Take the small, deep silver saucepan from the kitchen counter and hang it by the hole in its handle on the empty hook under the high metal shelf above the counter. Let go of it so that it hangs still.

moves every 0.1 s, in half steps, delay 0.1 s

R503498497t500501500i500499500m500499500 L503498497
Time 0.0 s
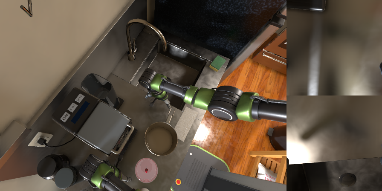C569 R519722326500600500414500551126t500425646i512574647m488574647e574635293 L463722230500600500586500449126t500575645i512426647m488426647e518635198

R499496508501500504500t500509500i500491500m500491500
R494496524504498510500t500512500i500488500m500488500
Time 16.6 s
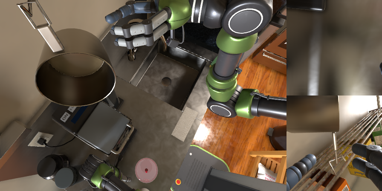C569 R488558308406501465533471410050t500466645i512533646m488533647e572633296 L463722230500600500586500449126t500575645i512426647m488426647e518635198

hold
hold
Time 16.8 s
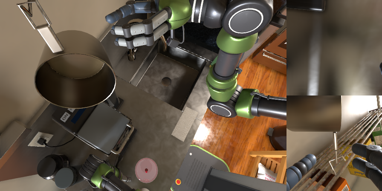C569 R488558309406501465533471410050t500466645i512533646m488533647e572633296 L463722230500600500586500449126t500575645i512426647m488426647e518635198

hold
hold
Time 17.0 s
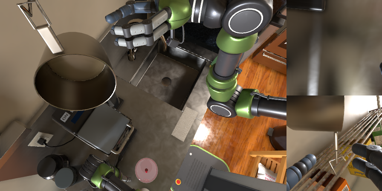C569 R487558308406501465533471410050t500466645i512533646m488533647e572633296 L463722230500600500586500449126t500575645i512426647m488426647e518635198

hold
hold
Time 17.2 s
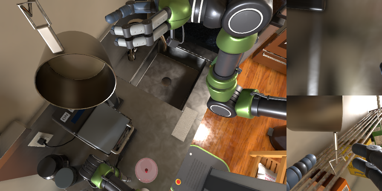C569 R487558308406501465533471410050t500466645i512533646m488533647e572633296 L463722230500600500586500449126t500575645i512426647m488426647e518635198

hold
hold
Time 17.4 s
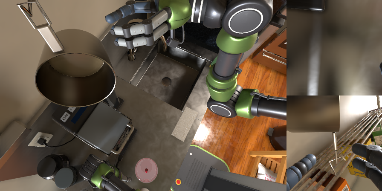C569 R487558308406501465533471410050t500466645i512533646m488533647e572633296 L463722230500600500586500449126t500575645i512426647m488426647e518635198

hold
hold
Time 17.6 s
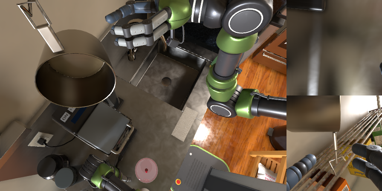C569 R487558308406501465533471410050t500466645i512533646m488533647e572633296 L463722230500600500586500449126t500575645i512426647m488426647e518635198

hold
hold
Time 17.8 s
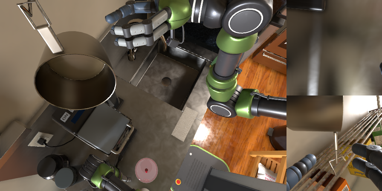C569 R487558308406501465533471410050t500466645i512533646m488533647e572633296 L463722230500600500586500449126t500575645i512426647m488426647e518635198

hold
hold
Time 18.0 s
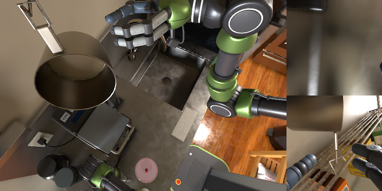C569 R487558308406501465533471410050t500466645i512533646m488533647e572633296 L463722230500600500586500449126t500575645i512426647m488426647e518635198

hold
hold
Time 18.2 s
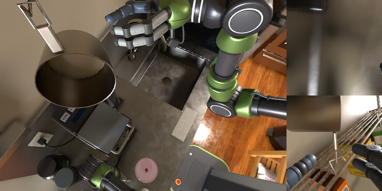C569 R487558308406501465533471410050t500466645i512533646m488533647e572633296 L463722230500600500586500449126t500575645i512426647m488426647e518635198

hold
hold
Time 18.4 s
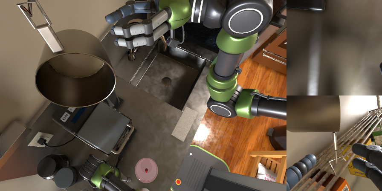C569 R487558308406501465533471410050t500466645i512533646m488533647e572633296 L463722230500600500586500449126t500575645i512426647m488426647e518635198

hold
hold
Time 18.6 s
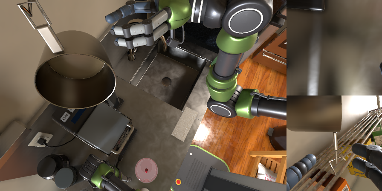C569 R487558308406501465533471410050t500466645i512533646m488533647e572633296 L463722230500600500586500449126t500575645i512426647m488426647e518635198

hold
hold
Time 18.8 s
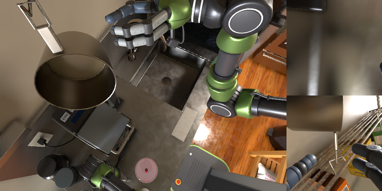C569 R487558308406501465533471410050t500466645i512533646m488533647e572633296 L463722230500600500586500449126t500575645i512426647m488426647e518635198

hold
hold
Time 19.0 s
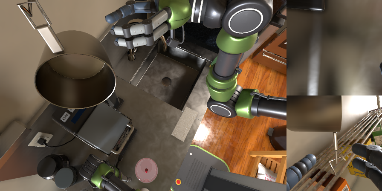C569 R487558308406501465533471410050t500466645i512533646m488533647e572633296 L463722230500600500586500449126t500575645i512426647m488426647e518635198

hold
hold
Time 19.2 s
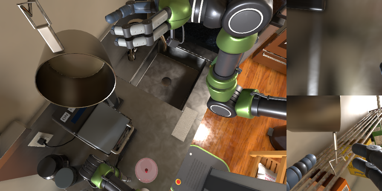C569 R487558308406501465533471410050t500466645i512533646m488533647e572633296 L463722230500600500586500449126t500575645i512426647m488426647e518635198

hold
hold
